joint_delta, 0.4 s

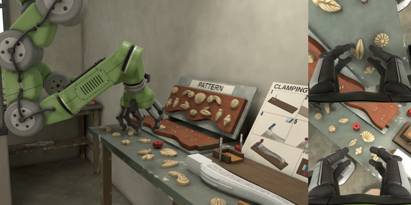R joints 25 -43 36 135 86 -139 93, 337 -176 140, 43 36 -83, 65 -76 0, 50, tips 18 -33 147, 18 32 147, -18 32 147, -18 -32 147. L joints -7 -28 68 66 51 -136 26, 440 150 37, 0 0 -100, -84 55 0, 42, tips 18 29 146, 18 -29 147, -18 -29 147, -18 29 147. Torso joints 750. Base. Camera -114 -1001 371, 49 85 -17, 87 -50 2

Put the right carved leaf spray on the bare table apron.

R500500500500500500500499t500501501i500500500m500500500r500500500 L500511480498487518482502t500500500i500499500m500499500r500501500 B500500500
